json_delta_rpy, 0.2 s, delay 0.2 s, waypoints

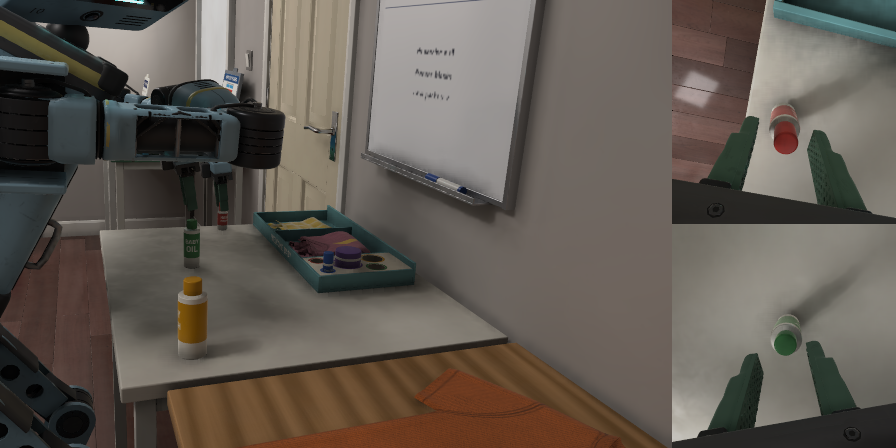R 343 83 926, 16 1 -99, 0 -100 -1, 37. L 471 355 849, 11 0 -99, -1 -100 0, 42. Base. Camera 130 -1210 1248, 38 89 -26, 92 -37 7

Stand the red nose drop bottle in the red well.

{"right": {"position": {"x": 1.2, "y": -0.4, "z": -8.9}, "rotation": {"roll": -0.1, "pitch": 0.7, "yaw": -0.3}, "grip": 0.42}, "left": {"position": {"x": -0.1, "y": 0.0, "z": 0.5}}, "base": {"forward": 0.0, "left": 0.2, "turn_left": 0.0}}
